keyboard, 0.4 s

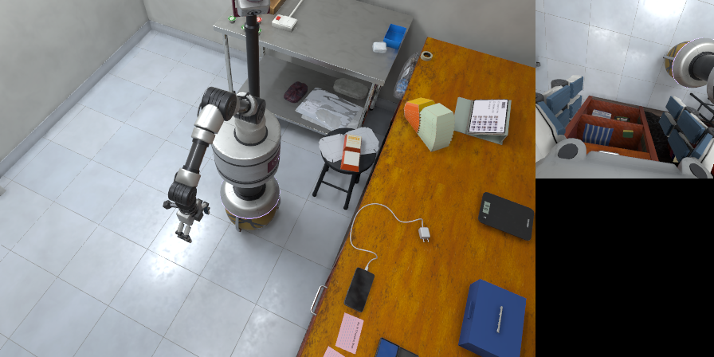R -276 1315 585, 0 100 0, 44 0 90, 120. Camera 2299, 0 85 52, 100 0 0

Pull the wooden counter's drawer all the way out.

> d36 f23 s15 k2 q8 j6 x44
